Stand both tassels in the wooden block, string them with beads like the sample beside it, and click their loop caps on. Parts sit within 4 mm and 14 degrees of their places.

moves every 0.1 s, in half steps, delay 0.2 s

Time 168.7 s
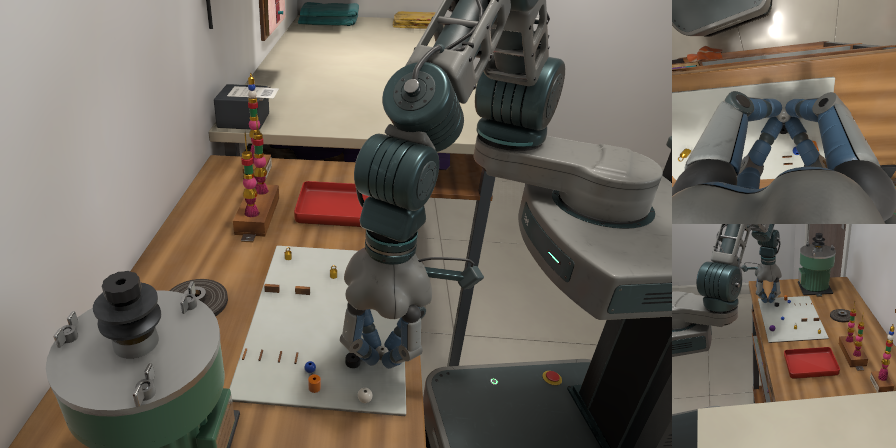C532 R515627379500600500417500444014t500483657i516500657m500516657r484500657e548517425

R458454590500496500500
R458458590
R459460592502498499500
R457460592502498499500
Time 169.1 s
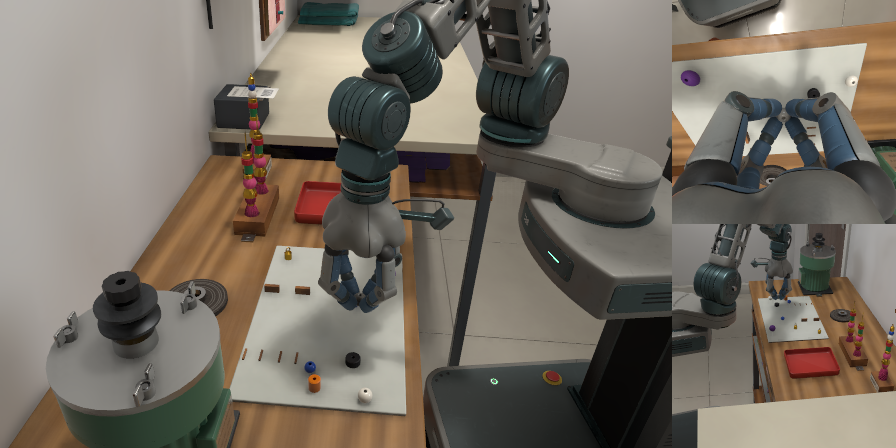C532 R507617395500600499418499443014t500483657i516500657m500516657r484500657e550512438

R456462590
R456464590500498500500e505500552
R456464590500496500500
R457464592
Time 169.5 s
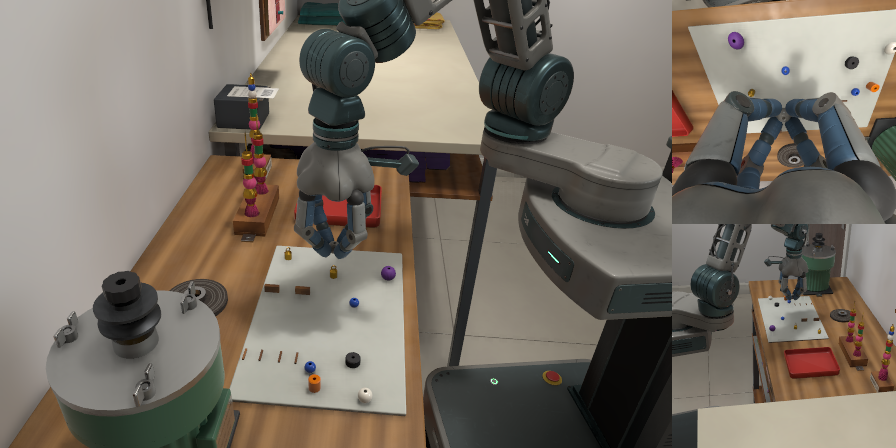C532 R498609414500600500419500441014t500483657i516500657m500516657r484500657e551509450

R457466592502498499500
R457468592502498499500
R458468594
R457468592500498500500
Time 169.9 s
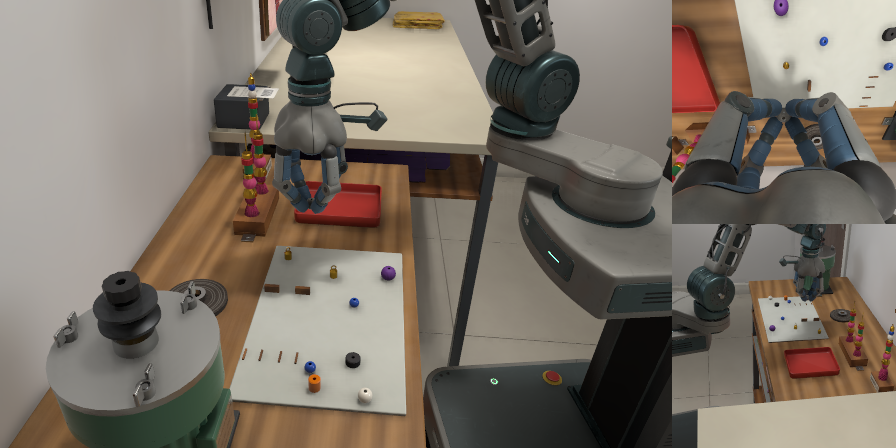C532 R489601433500600500420500439014t500483657i516500657m500516657r484500657e551509459

R456468590500496500500
R457468592
R457470592
R457470592503498501500
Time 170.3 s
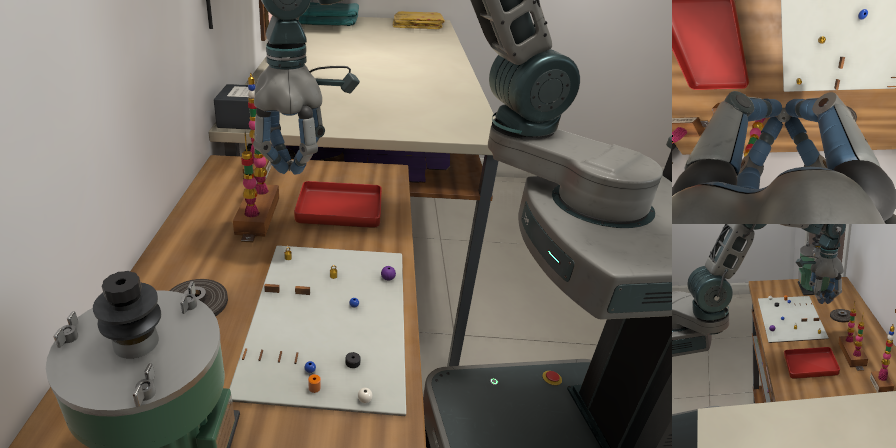C532 R480594453500600499422500438014t500483657i516500657m500516657r484500657e548511466

R455472593
R457472592500496500500
R458476590
R464482579
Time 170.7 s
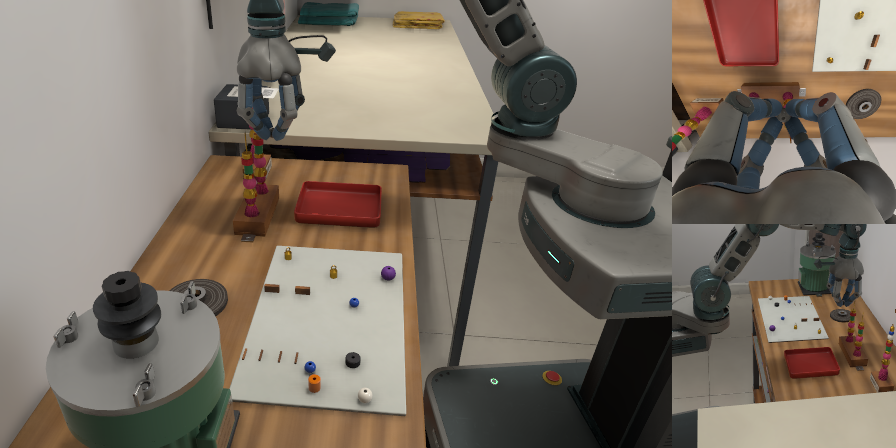C532 R471588472500600500423500437014t500483657i516500657m500516657r484500657e542514472

R472488559
R482492537
R491498516
hold
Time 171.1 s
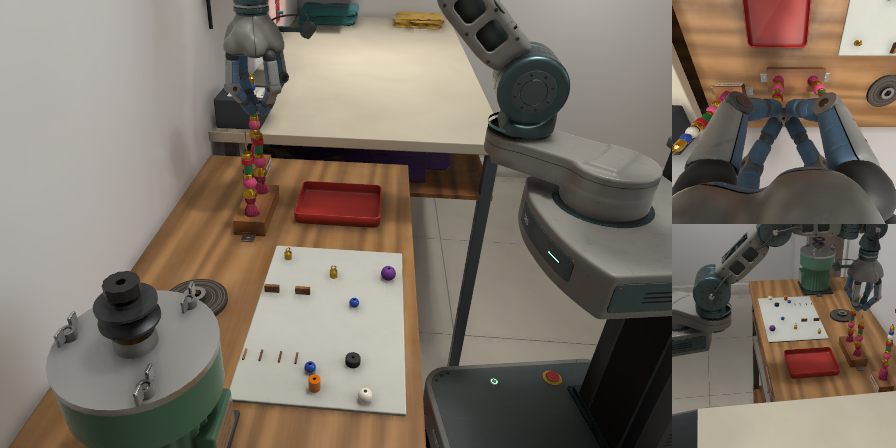C532 R463584489501600499423500436014t500483657i516500657m500516657r484500657e534520478

hold
hold
R499502498
R497508499
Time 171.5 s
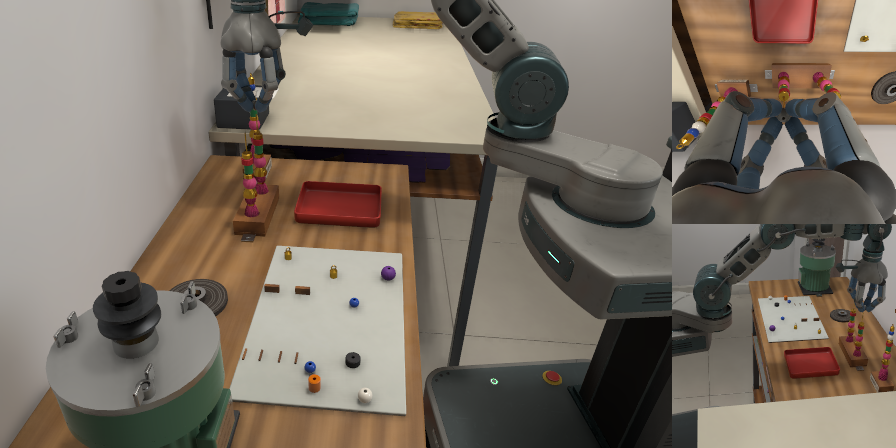C532 R462583491500600500424500436014t500483657i516500657m500516657r484500657e533521478

R497512499
R500514500e501506504
R502514499e504506505
R500516500
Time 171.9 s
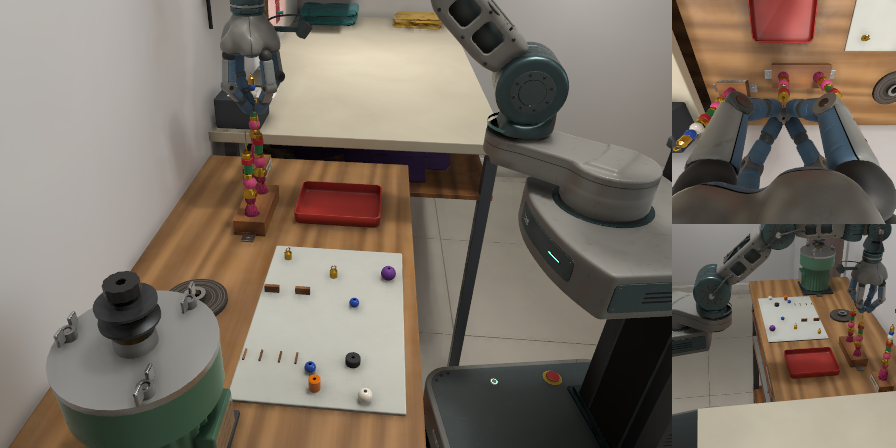C532 R462585491500600500423500436014t500483657i516500657m500516657r484500657e532521478

R499522498
R500530500
R501536502t500501500i496499498r505499498
R501534502
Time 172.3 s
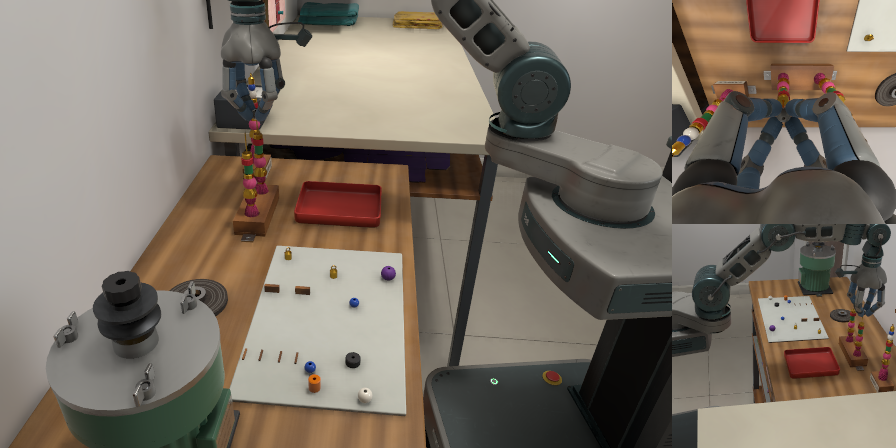C532 R461589491500600500423500436014t500483657i516500657m500516657r484500657e532523479

R499522498
hold
R500500500t500502499i496499498r505499498
Ri496499498r505499498
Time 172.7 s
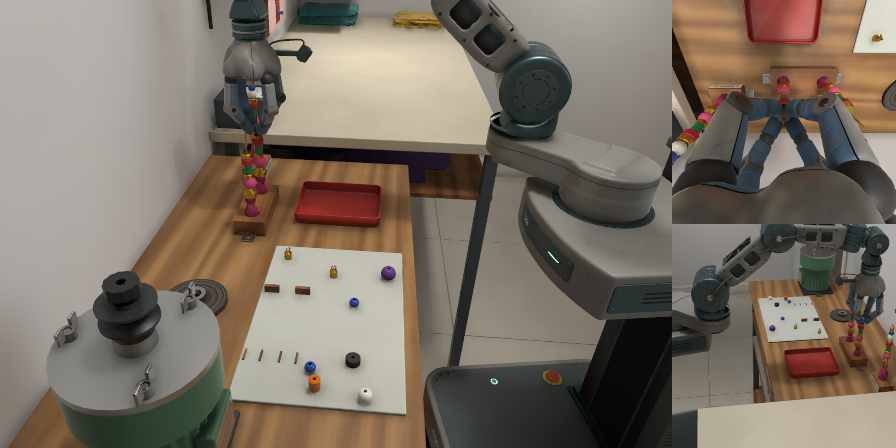C532 R462595491501600500423500436014t500483657i516500657m500516657r484500657e532523479

Ri496499498r505499497
Rt500501500i498499499m500498499r502499499
Rt500499500i499500500m500499500r499500500
Rt500498500i502500500m500502500r498500500
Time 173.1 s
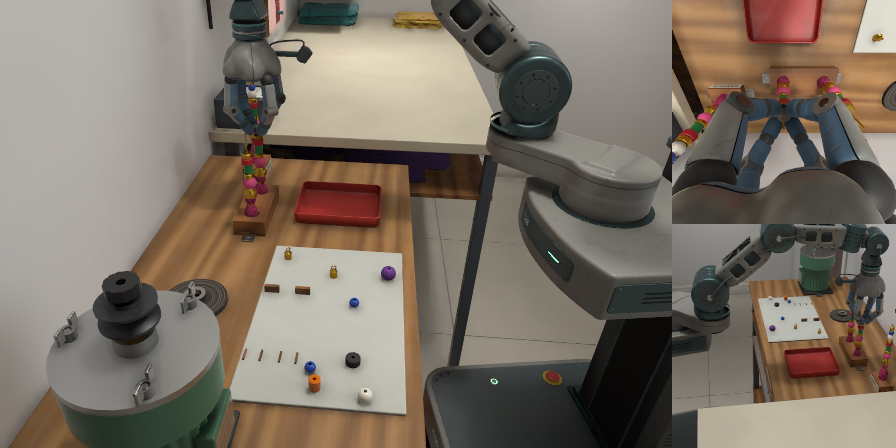C532 R462595491500600500423500436014t500483657i516500657m500516657r484500657e532523479

Rt500496500i504500500m500504500r496500500
Rt500494500i507500500m500507500r494500500
Rt500496500i505500500
hold
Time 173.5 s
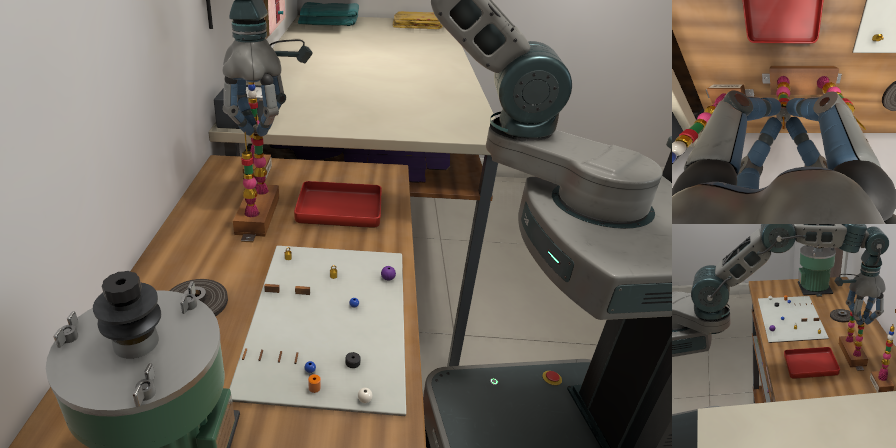C532 R462595491500600500423500436018t500481657i518500657m500517657r482500657e532523479

hold
R500486500
R501464497
R506444483
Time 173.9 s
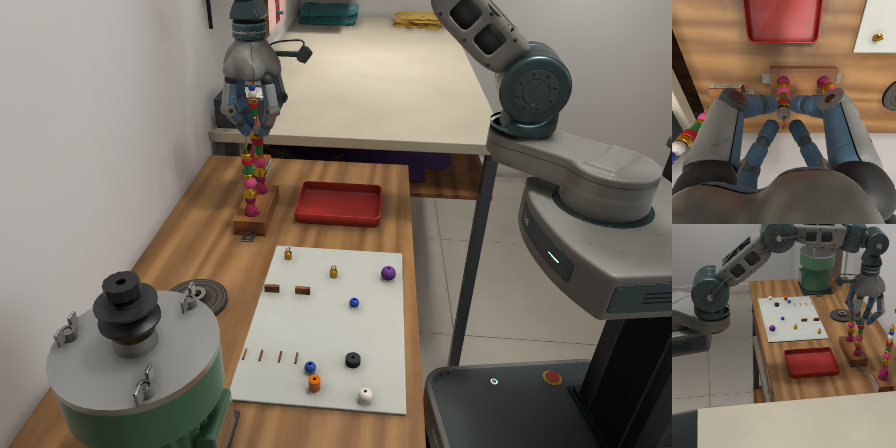C532 R462595491500600500423500436028t500477657i523500657m500523658r477500658e532523479

R515436457
R525446432
R534468411
R537490399
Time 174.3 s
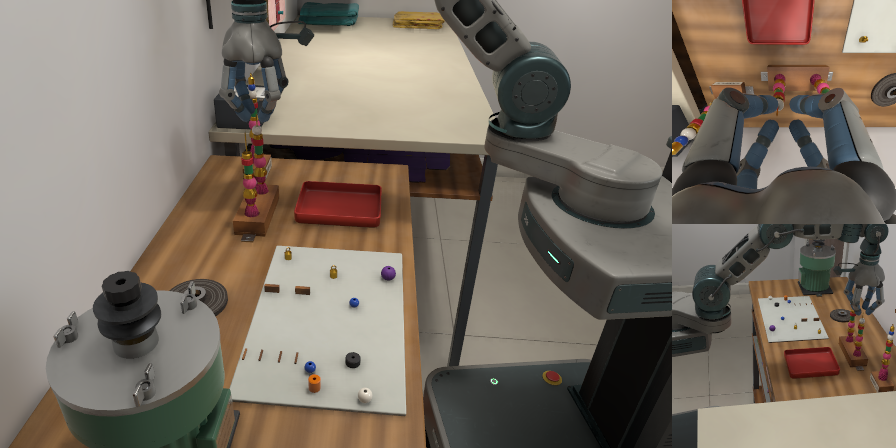C532 R463585487500600500423500436028t500477657i523500657m500523658r477500658e534520477

R539504396e539476467
R539512396500500500500e533482470
R539518398
R539522396
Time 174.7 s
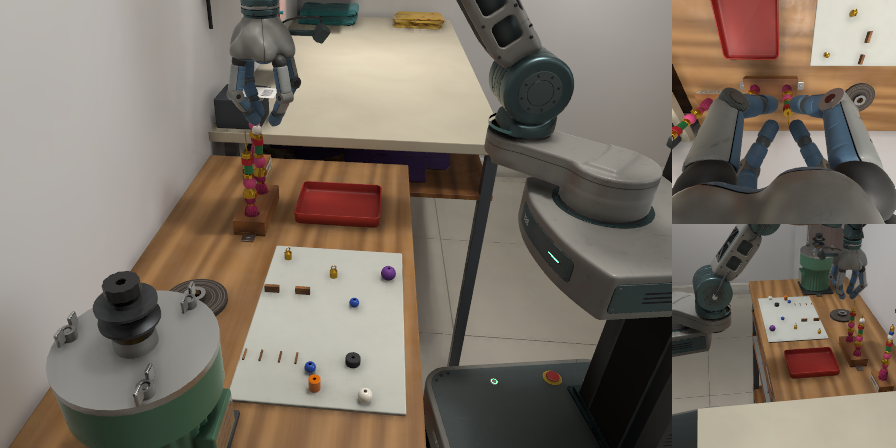C532 R470582467500600500423500436028t500477657i523500657m500523658r477500658e543513469

R537524397
R537526399
R538528401
R537530399
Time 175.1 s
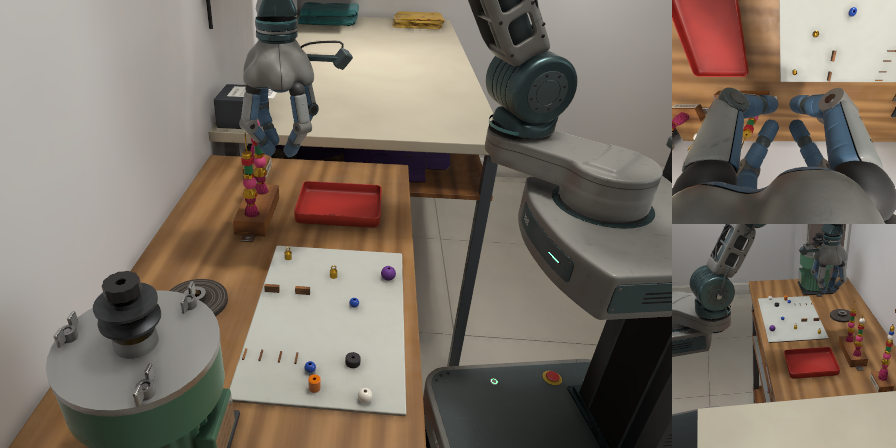C532 R479586446500600500423500436028t500477657i523500657m500523658r477500658e548510462

R536532400
R536534402
R536534402
R536536402e494512457
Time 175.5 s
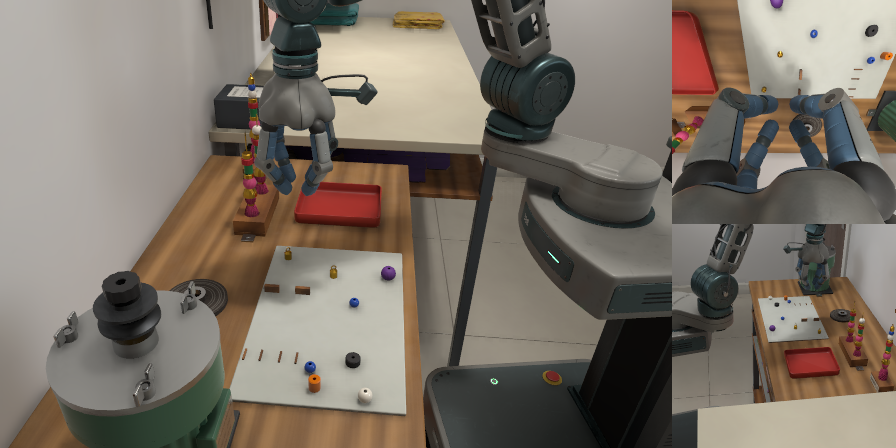C532 R487592425500600500423500436028t500477657i523500657m500523658r477500658e550509454

R536538402
R536540406
R535540404
R535542404
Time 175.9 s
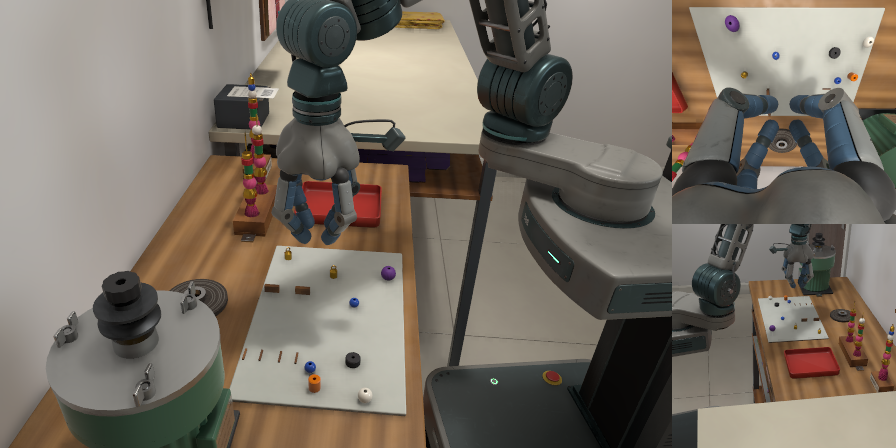C532 R494600404500600500423500436028t500477657i523500657m500523658r477500658e549511444

R537544404
R535546404
R535546409
R530544419
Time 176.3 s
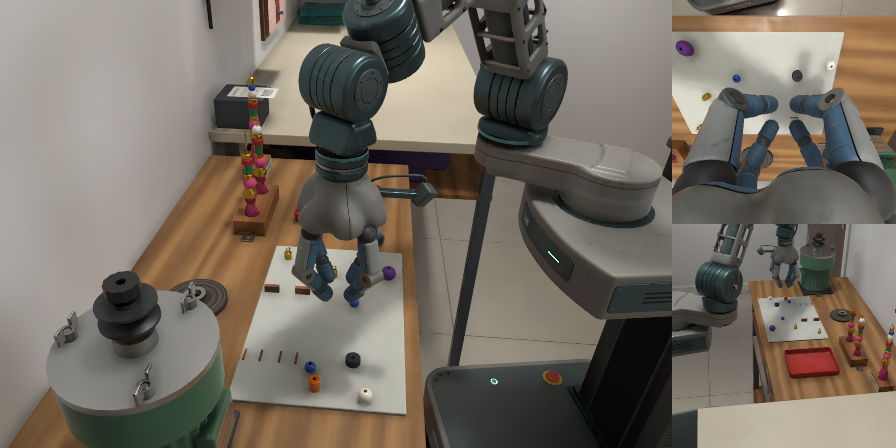C532 R502609384500600500423500436028t500477657i523500657m500523658r477500658e547514432

R525540432
R516528455
R507514480
hold
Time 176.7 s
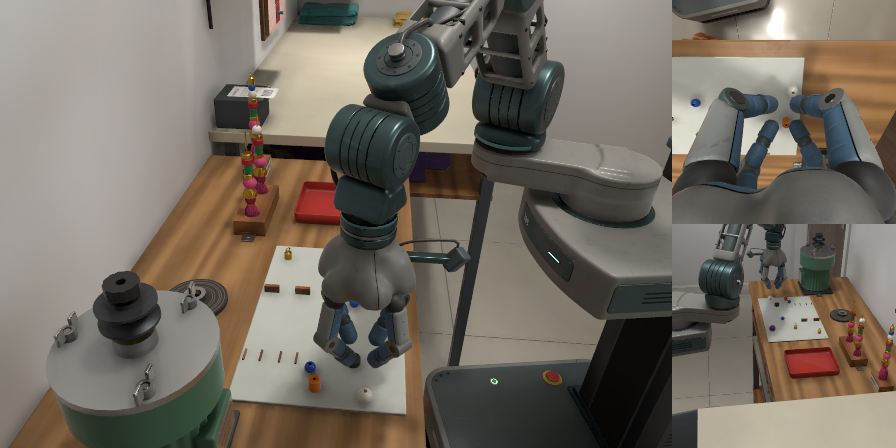C532 R509618367500600500423500436028t500477657i523500657m500523658r477500658e545519418

hold
hold
hold
R501530502e493520494
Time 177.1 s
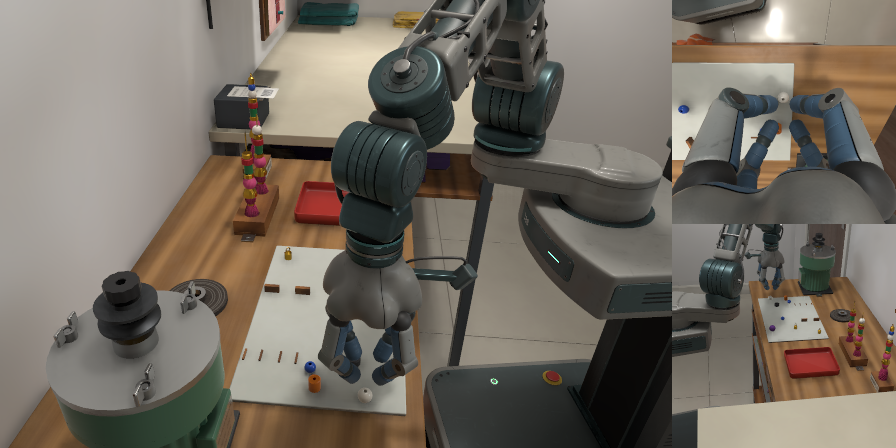C532 R509620364500600500423500436028t500477657i523500657m500523658r477500658e545520416

R499558503
R499562503
R500546500
R500530500
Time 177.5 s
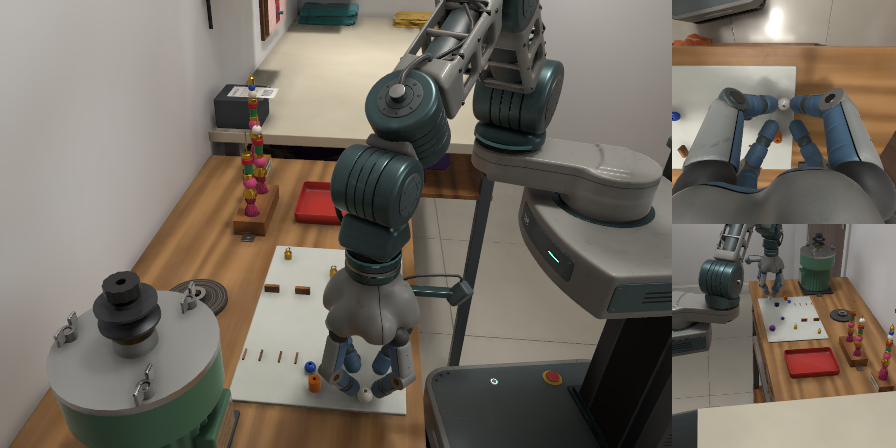C532 R509628364500600500423500436028t500477657i523500657m500523658r477500658e544523415

R500518500
R500510500
hold
hold
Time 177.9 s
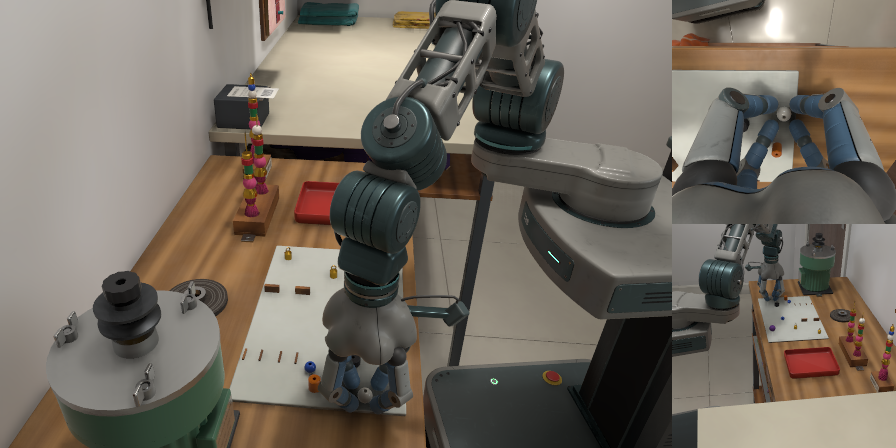C532 R509634364500600500423500436028t500477657i523500657m500523658r477500658e542526413

Rt500504500i495500500m500495500r505500500
hold
R501500502t500504500i495500500m500495500r505500500
Rt500504500i495500500m500494500r505500500
Rt500504500i495500500m500494500r505500500
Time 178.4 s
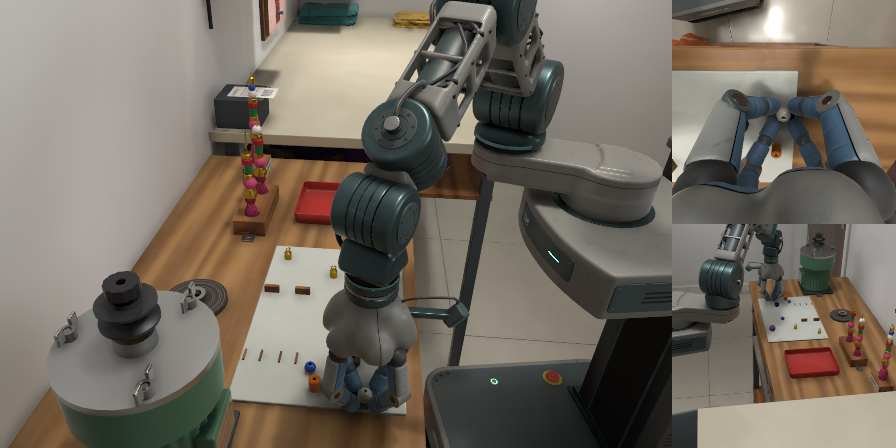C532 R509634364500600500423500436021t500480657i519500658m500520658r480500658e542526413

Rt500504501i495500500m500494500r505500500
Rt500499500i500500499m500493499r500500499
Rt500502498i495500497m500494497r506500497
Rt500503498i494500497m500494496
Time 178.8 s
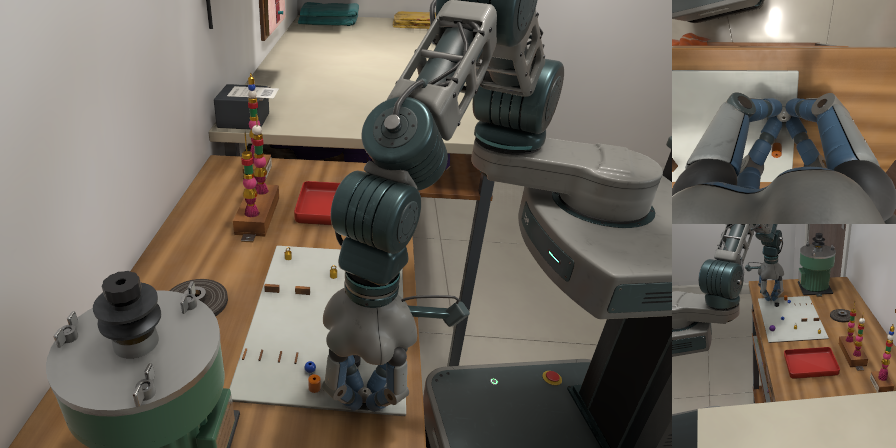C532 R509633364500600500423500436015t500483658i516500659m500517659r483500659e542526413

hold
R500498500
R500488500
R497474503
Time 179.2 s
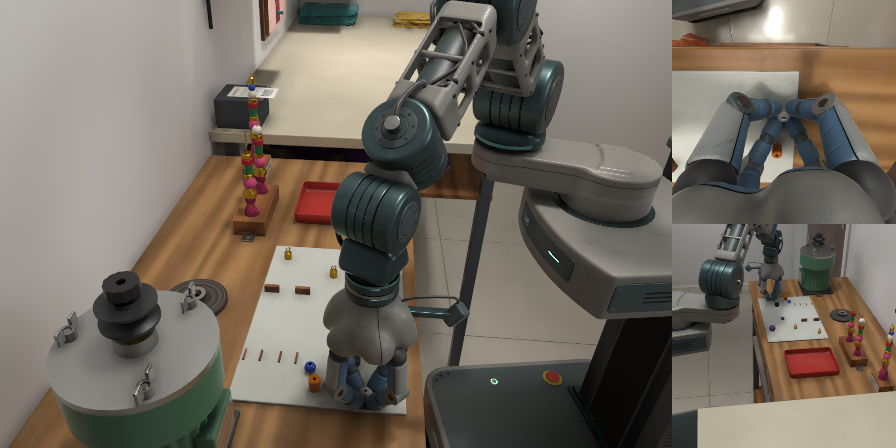C532 R509634365500600500423500436013t500483657i516500658m500516658r484500658e542526413

R490458519
R481446540
R471444563
R463446579
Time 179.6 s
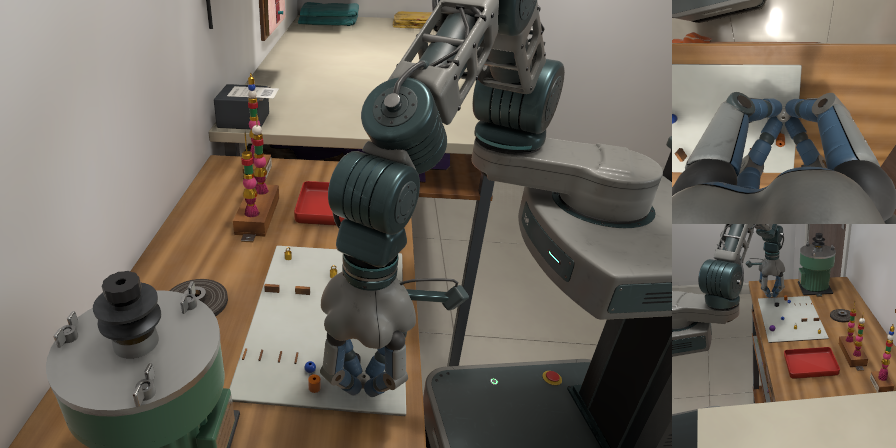C532 R508627367500600500423500436014t500483657i516500658m500516658r484500658e543523415

R459450585
R460454589
R458456590
R458456590
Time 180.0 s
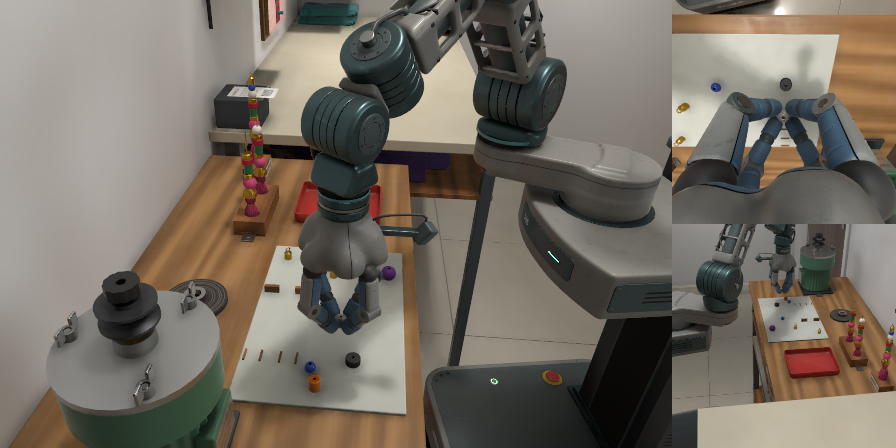C532 R500616383500600499423500436014t500483657i516500658m500516658r484500658e544517428

R458458590
R458460590
R456460590t500503498i495499497m500496498r505499497
R456460590i495499497r505499497e499500548
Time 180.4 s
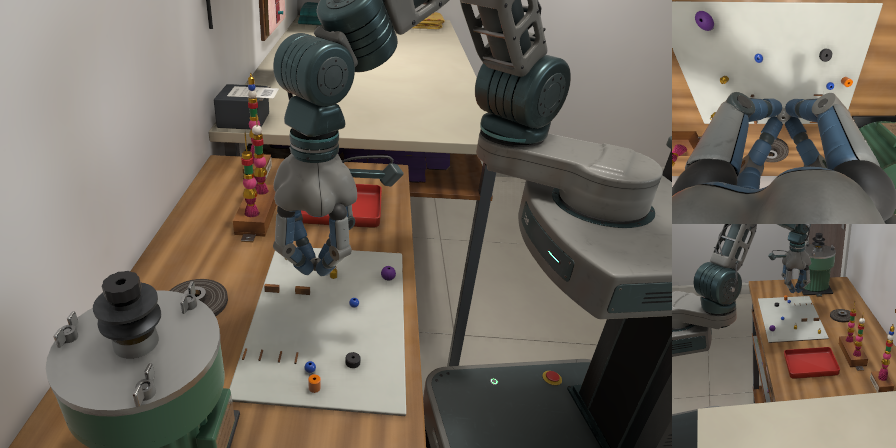C532 R492607402500600499423500436013t500483657i516500658m500516658r484500658e545513440

R456462590i495499498r505499498
R457464592
R456462590
R457464592
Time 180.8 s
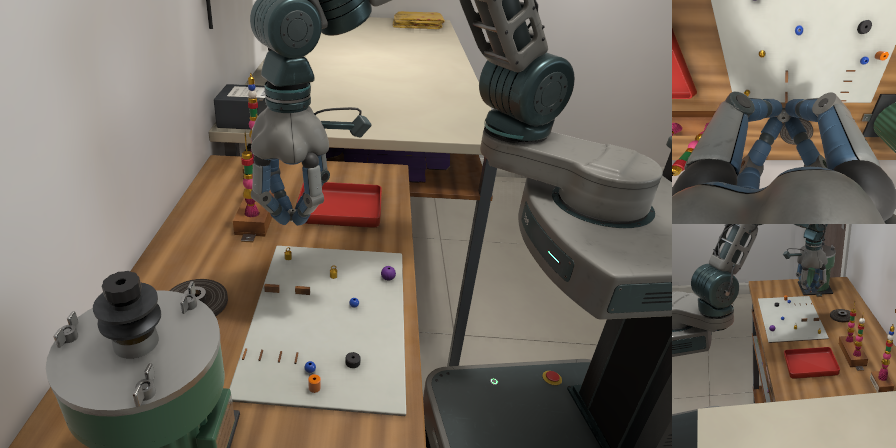C532 R482599421500600500423500436014t500483657i516500657m500516658r484500657e545512450

R458464594
R457466592i495499498r505499498
R454466591i494499498r505499498
R454468591i494499498r505499498
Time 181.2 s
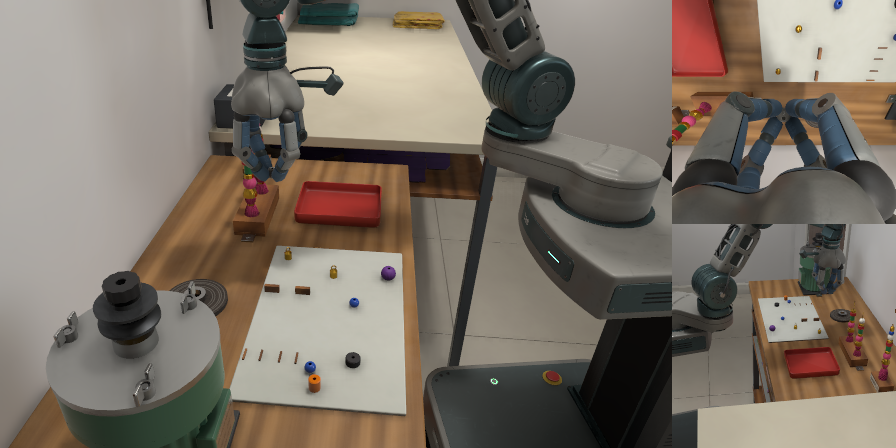C532 R473591441500600500423500436014t500483657i516500658m500516658r484500658e542512458

R458472590i494499498r505499498
R460476585i495499497r505499498
R467484569i494499497r505499498
R475494551t500503499i494499497r505499498
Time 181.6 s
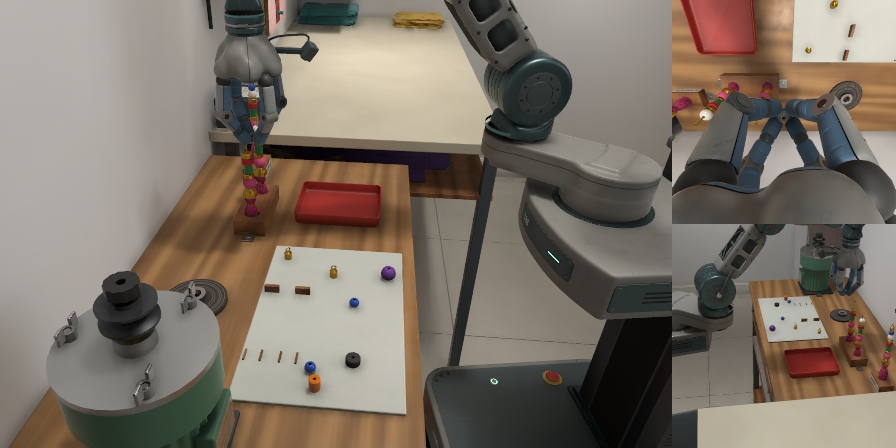C532 R464585460500600500424500436014t500483657i516500658m500516658r484500658e537515464

R487498527i495499498m500496499r506499498
Ri495499498r506499498
Ri495499497r506499497
Ri494499497r505499497
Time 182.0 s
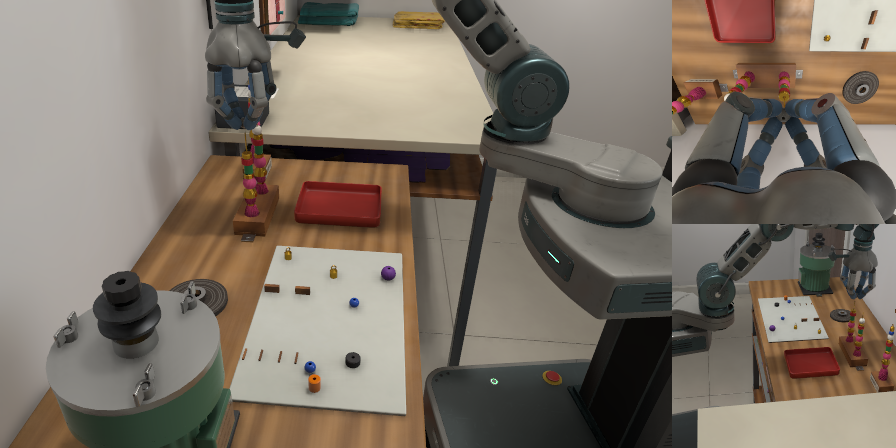C532 R460583469500600500423500436014t500483657i516500658m500516658r484500658e532519468

Ri494499497r505499497
R500502500i494499498r505499498
R499506498i494499498r505499498e498508505
R497510499i494498498r505498498
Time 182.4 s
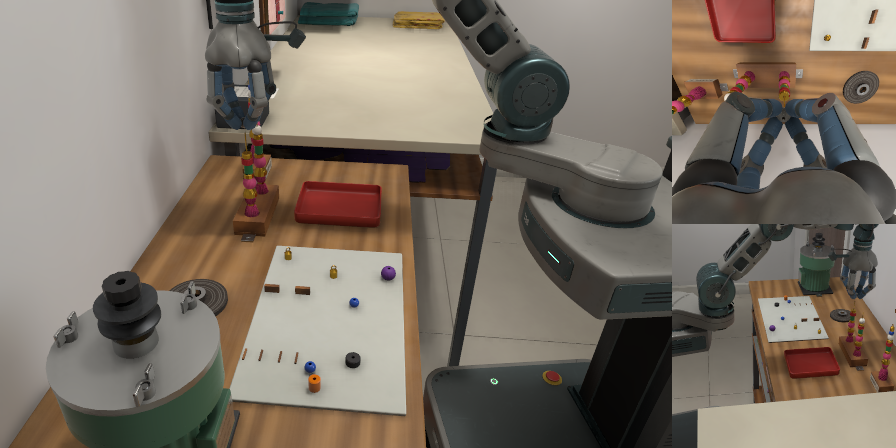C532 R460583469500600500423500436014t500483657i516500658m500516658r484500658e532519467

R498512501i494498497r506498498
R499514498i494498497r506498498
R501516497i494498497r506498498
R502520499i495498497r506498497
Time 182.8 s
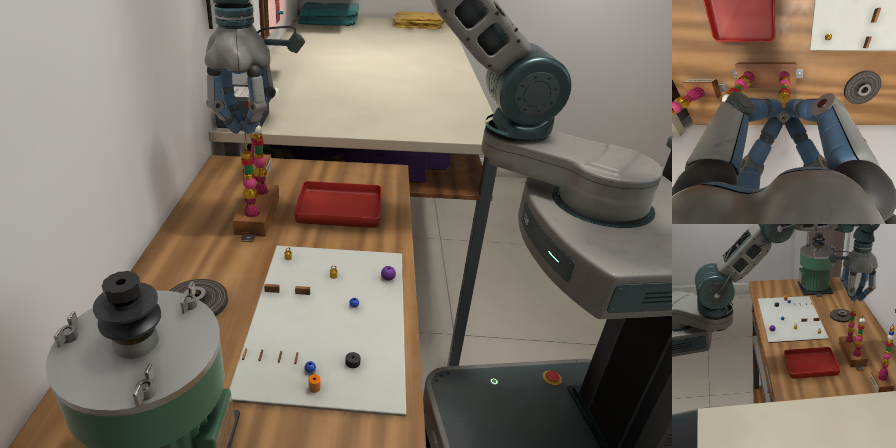C532 R459585469500600500423500436014t500483657i516500658m500516658r484500658e532520468

R501528502i495498497r506498497
R500534500i495498497r505498497
R500536500i494498498r505498498
R500528500i494498498r505498498
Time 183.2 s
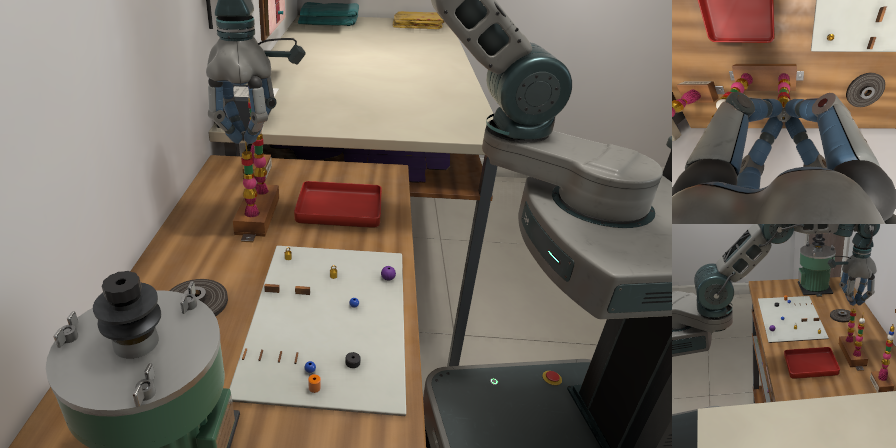C532 R460590469500600500423500436014t500483657i516500657m500516658r484500658e532521468

Ri494498498r505498498
R500502500i494498497r506498497
Ri495498497r506498497
Ri495498497r506498497
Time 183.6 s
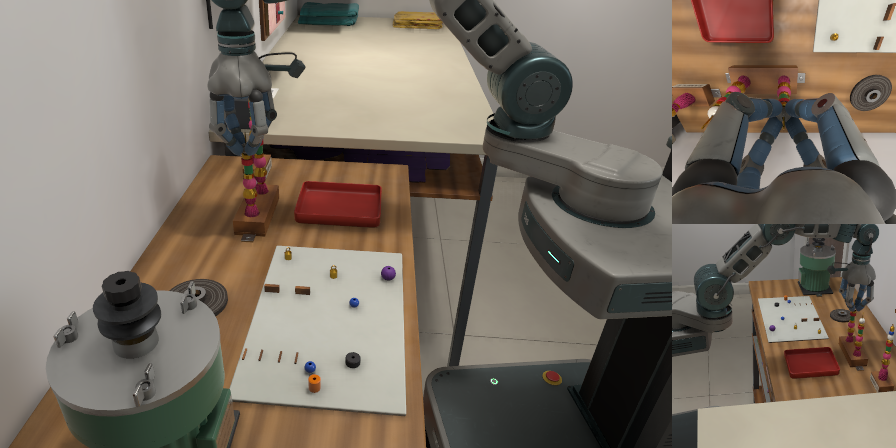C532 R459595469500600500423500436014t500483657i516500658m500516658r484500658e531522469

Rt500502499i496499498m500497498r504499498
Rt500501500i498500500m500499500r501500500
Rt500499500i501500500m500501500r499500500
Rt500497500i503500500m500503500r497500500
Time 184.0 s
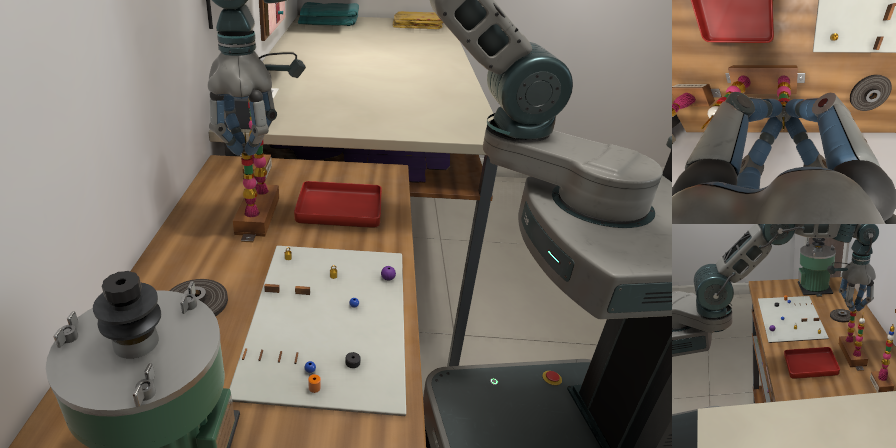C532 R460595469500600500423500436014t500483657i516500657m500516658r484500658e531521469

Rt500495500i505500500m500505500r495500500
Rt500494500i506500499m500507499r494500499
Rt500497500m500505499
Ri502500500
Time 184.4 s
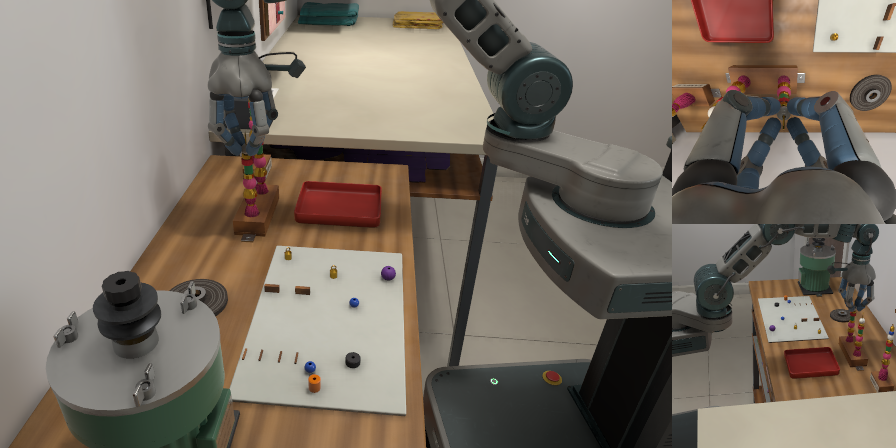C532 R460595469500600500423500436021t500479657i520500658m500520658r480500658e531521469

R500496500r499500500
R500478500
R503458497
R514442481
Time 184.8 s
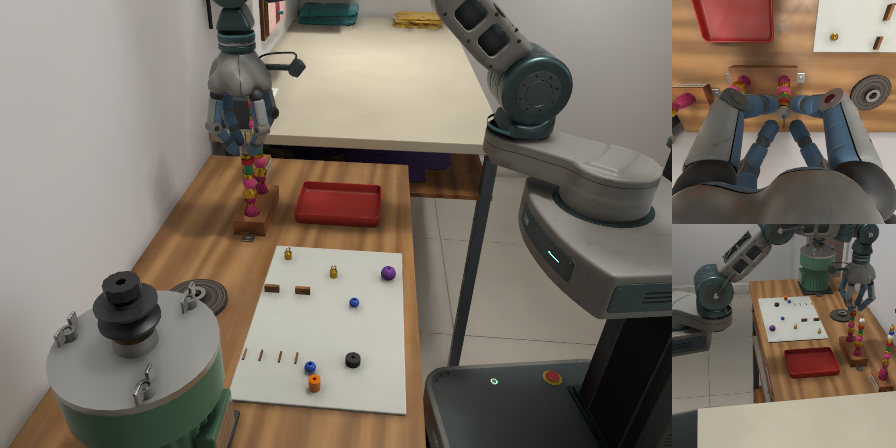C532 R460594469500600500423500436027t500477657i523500658m500523657r477500657e531521469

R529440465
R546464443m500499500
R557494428
R562518424
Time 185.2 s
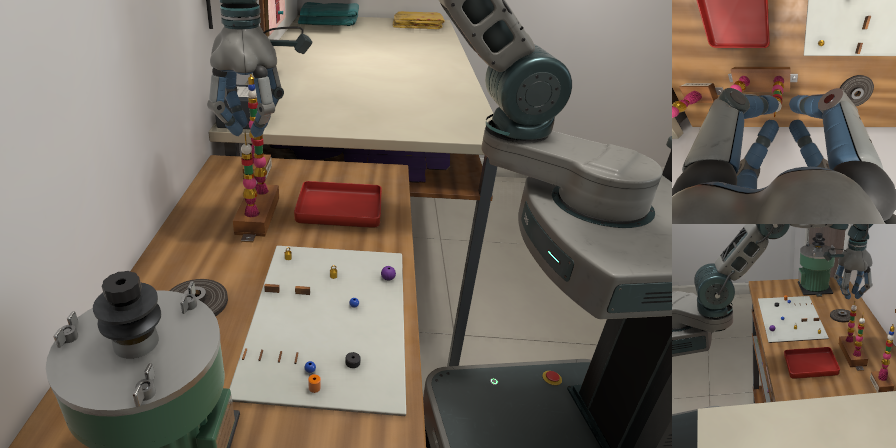C532 R464583464500600500423500436027t500477657i523500658m500524657r476500657e535517467

R562528424
R560536424
R559542427
R557546428
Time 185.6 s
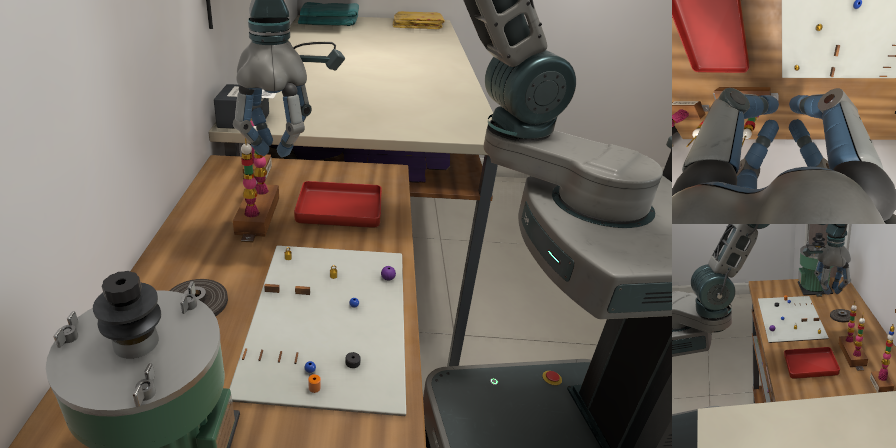C532 R476587448500600500423500436026t500477657i523500658m500523657r476500657e545511463

R556548430
R556550430
R554552431e512504480
R555554433
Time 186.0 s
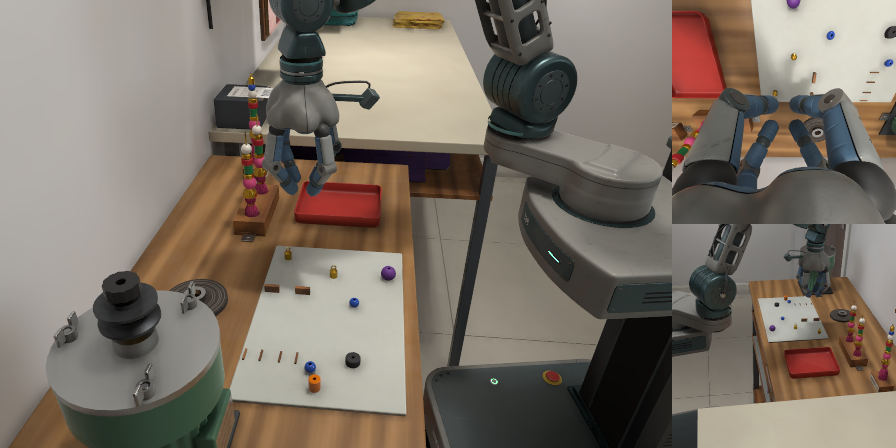C532 R488597433500600500423500436026t500477657i523500658m500523657r476500657e551508459

R554558436
R550560437
R547560440
R537554453
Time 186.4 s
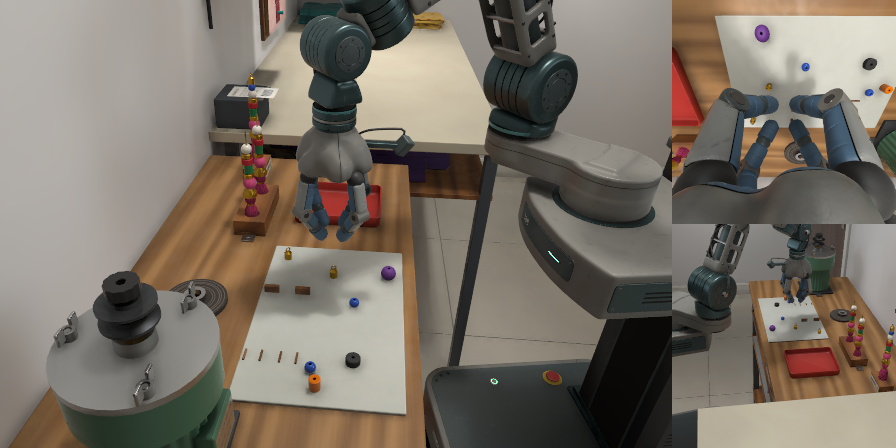C532 R500609419500600500423500436026t500477657i523500658m500523657r476500657e553509454

R527546466
R514528481
hold
hold
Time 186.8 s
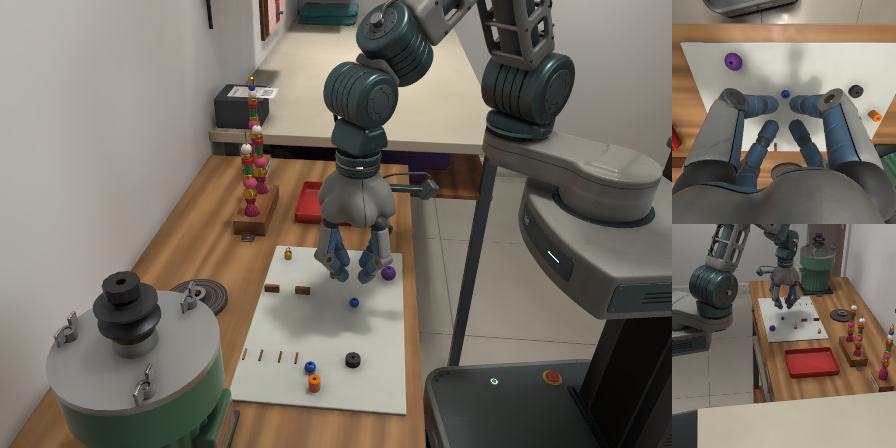C532 R507620410500600500423500436026t500477657i523500658m500523657r476500657e552511447

hold
hold
R498530501
R498558501
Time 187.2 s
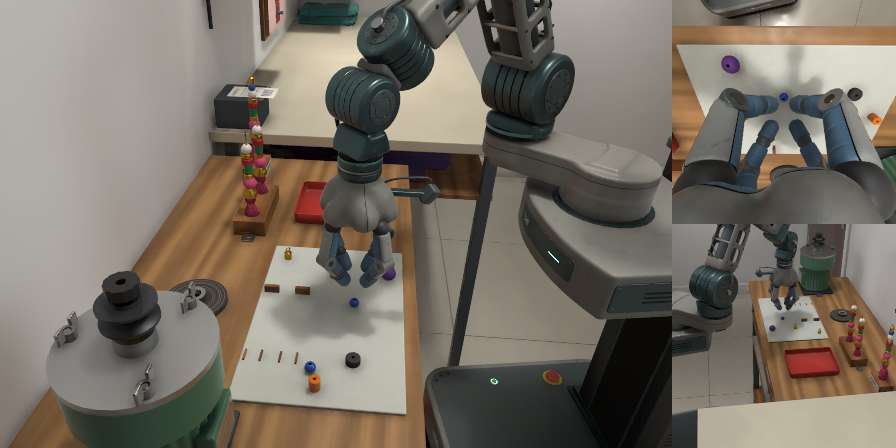C532 R507620410500600500423500436026t500477657i523500658m500523657r476500657e552511446

R500562500
R500546500
R501530502
R500520500
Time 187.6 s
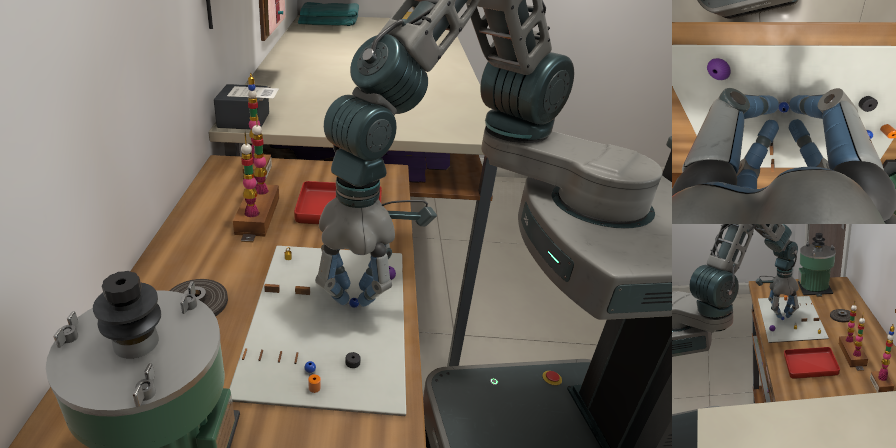C532 R507630410500600500423500436026t500477657i523500658m500523657r476500657e548514443

R500510500
hold
hold
Rt500504500i495500500m500495500r505500500
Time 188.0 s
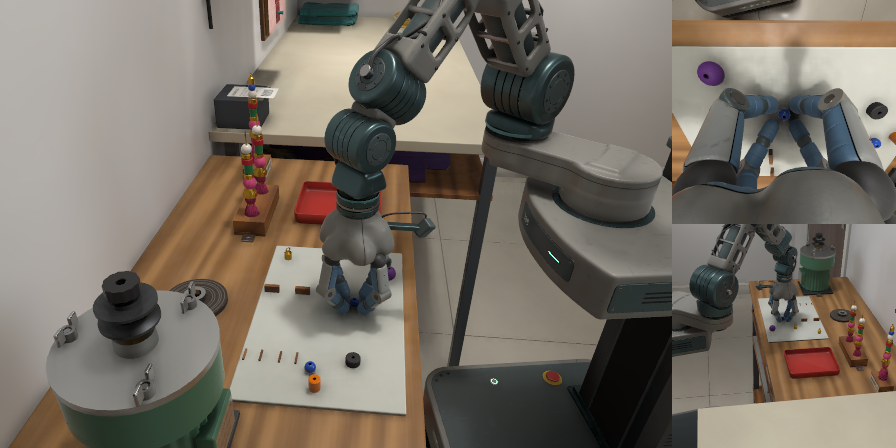C532 R507634410500600500423500436026t500477657i523500658m500523657r476500657e546516441

hold
Rt500504500i494500500m500495500r505500500
Rt500504500i494500499m500495500r505500500
Rt500504500i494500499m500495500r505500500
Rt500504500i494500499m500495500r505500500
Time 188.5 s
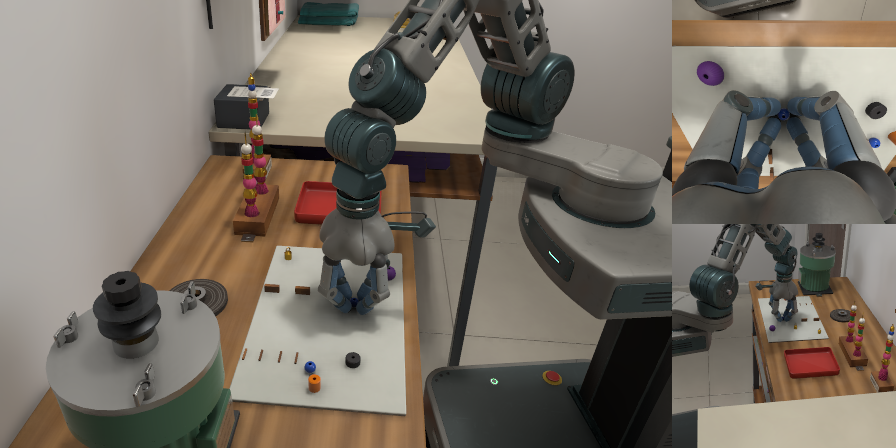C532 R507634410500600500423500436017t500482657i519500658m500518657r481500657e546516441

Rt500500501i499500500m500499500r505500500
Rt500502499i497500498m500497498r503500498
Ri496500497m500495497r504500497
Ri496500498m500496498
